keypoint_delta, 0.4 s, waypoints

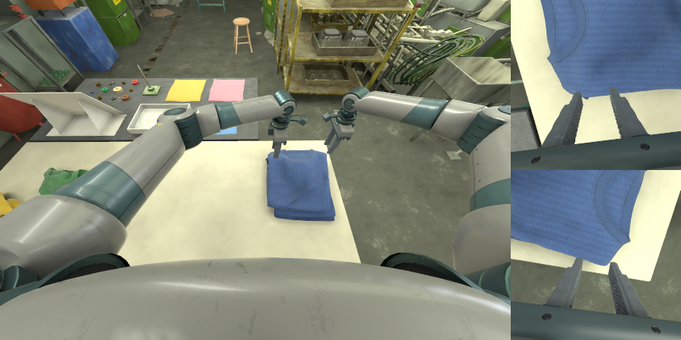R 352 638 527, 0 100 0, -4 0 100, 43. L 93 633 499, -1 100 0, 3 0 -100, 45. Base. Head 0 58. Camera 1598, 0 85 53, 100 0 0

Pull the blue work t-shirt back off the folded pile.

R500505506499499500499500500 L500504506500500500500501500 B500500500
